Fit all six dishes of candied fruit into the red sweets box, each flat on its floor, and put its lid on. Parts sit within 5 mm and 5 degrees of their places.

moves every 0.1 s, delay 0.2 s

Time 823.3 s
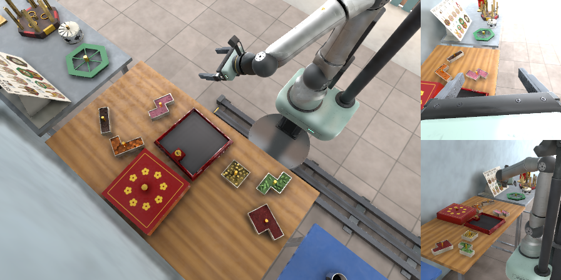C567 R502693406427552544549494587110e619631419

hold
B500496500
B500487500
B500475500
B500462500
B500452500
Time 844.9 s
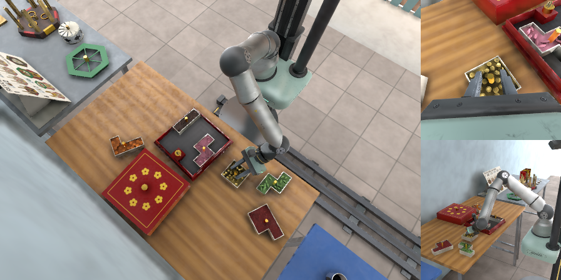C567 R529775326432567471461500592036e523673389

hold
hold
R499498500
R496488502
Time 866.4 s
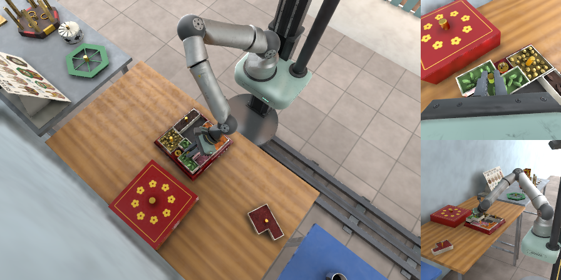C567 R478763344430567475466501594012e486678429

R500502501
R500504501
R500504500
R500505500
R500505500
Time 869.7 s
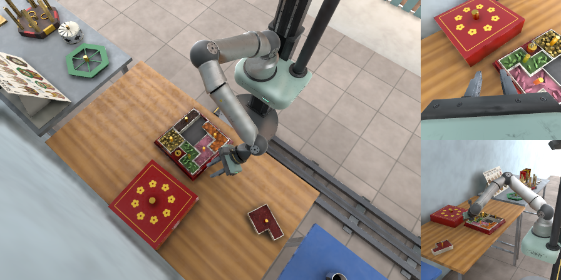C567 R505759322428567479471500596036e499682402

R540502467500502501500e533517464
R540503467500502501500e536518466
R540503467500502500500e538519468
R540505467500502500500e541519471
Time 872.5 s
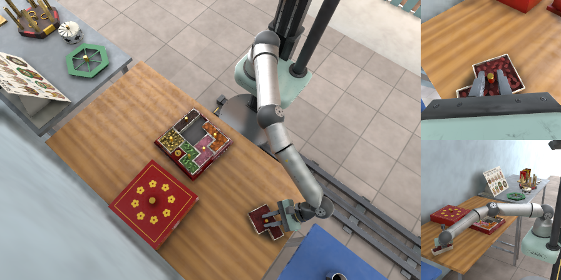C567 R556775277426566487483500599012e558716362

R498493503500499500500
R494482507500496500500e478482504
R487474514500491500500e459470510
R480477522500486500500
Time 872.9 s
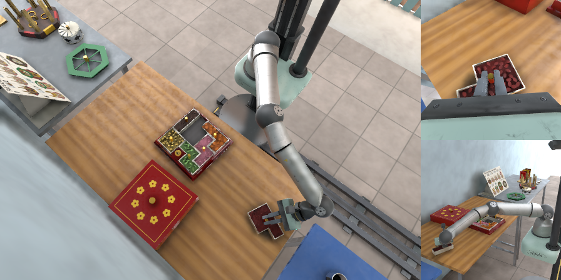C567 R556773278426566486481500598012e557715363

R475481529500483500500
R474485532500482500500e443463531
R475488532500482500500e447468535
R475490532501482500500e453470538
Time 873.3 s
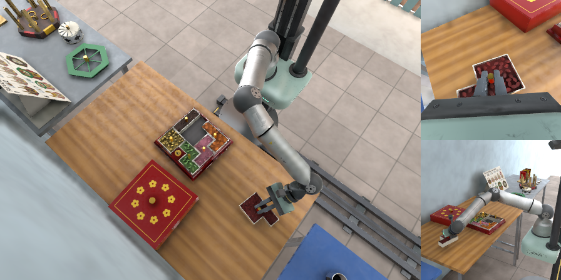C567 R547763288431565469460501592012e535699370

R475490532501481500500e456472542
R475491533501481500500e458474546
R475492533500481500500e462477549
R476493532500481500500e465479553
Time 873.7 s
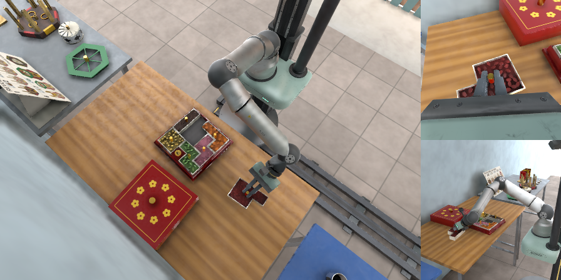C567 R536759303442565451435500576012e513685387

R475494532501481500500e468482556
R476494532500482500500e471485559
R476495533500482500500e475488562
R476495533500481500500e479490565
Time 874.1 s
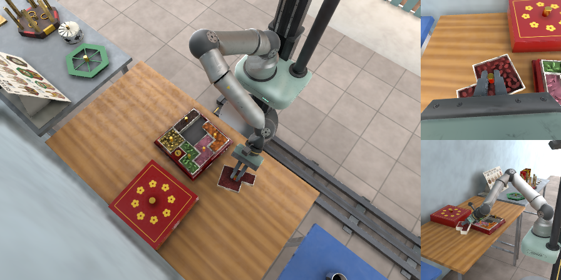C567 R525756317459566437416500554012e497676411

R476496533500481500500e484491566
R476497533500481500500e490492565
R476497534500481500500e498491562
R477497534500481500500e507486556
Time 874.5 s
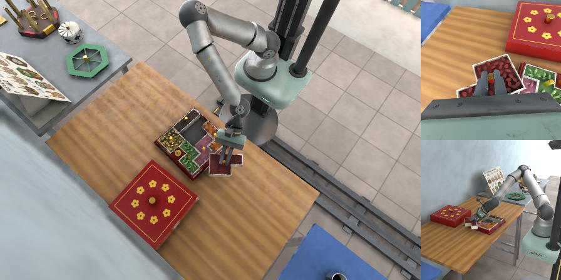C567 R515754332479566428404500528012e488671439

R477498534500481500500
R476499534500481500500
R475500534500482500500
R475501534500482500500
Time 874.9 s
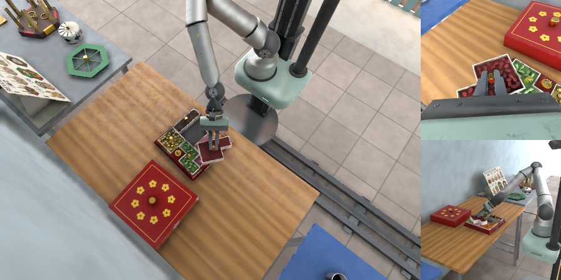C567 R505753347501566424400500499012e491665464

R475503534500481500500
R475506535501481500500
R477509534501483500500e503497493
R480512529500485500500e499500488
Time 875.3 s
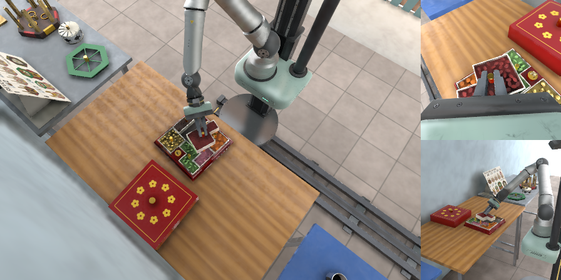C567 R495754363522565428405500470012e500656470

R485515520500489500500e494504486
R490518511500494500500e490508489
R496516504500497500500
hold
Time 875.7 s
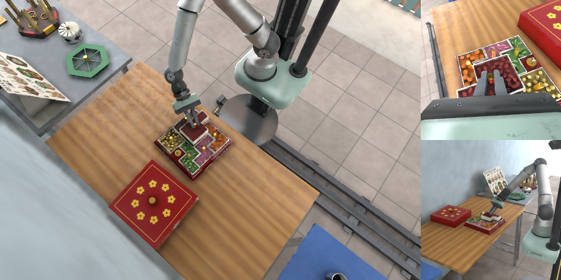C567 R487760375537565434412500452012e500656467

R499502500
R499500500
hold
hold
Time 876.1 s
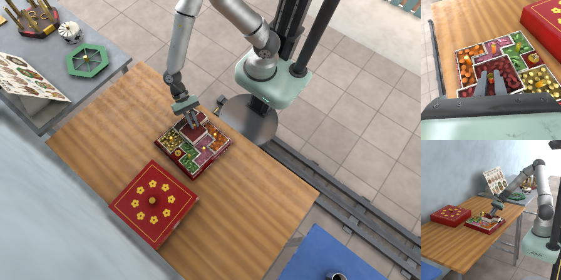C567 R487763375538565434413500450012e497659466

R500501500500500501500
R499503500
R499504500
R500505500
R500505500
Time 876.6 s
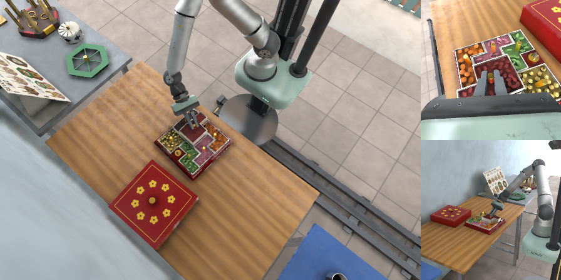C567 R486764375537566434413500450012e497659466

R500505500
R500505500
R500505500
R500505500
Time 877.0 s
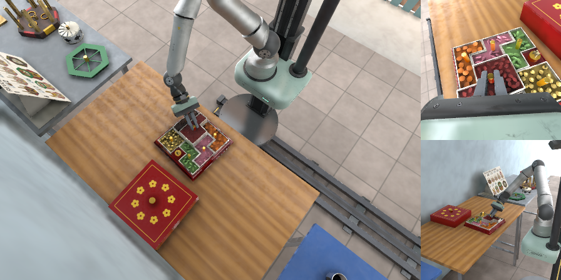C567 R486767375537566434413500450012e495661466

R500505500
R500506500
R500506500
R500505500
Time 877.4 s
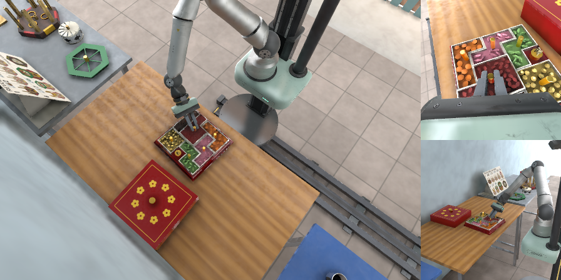C567 R486769375537566434413500450012e494662465

R500504501e499501496
R500503501
hold
R500500500
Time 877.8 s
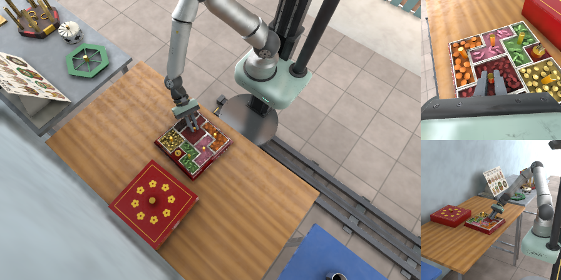C567 R486772375537566434413500450012e492664465

hold
R500500500500500500514
hold
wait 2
R500498499
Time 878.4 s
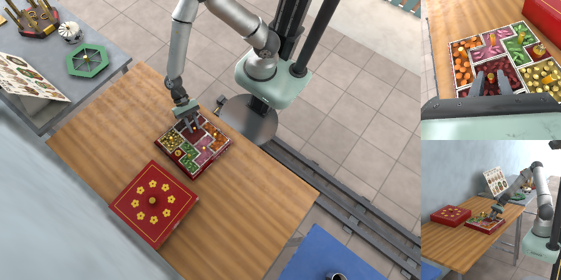C567 R486772375538566435413500450026e492664464

R499487498
R497475494500502500500
R491471481500506500500
R484473467499509500530
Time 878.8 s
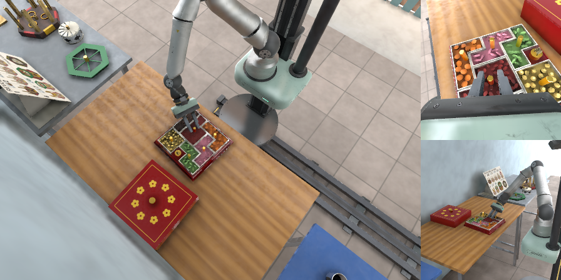C567 R486768374537566434413500451026e494662464

R480479459499511500500
R478484456500512500500
R477488455500513500500e496505479
R477490454499513500500e494507479
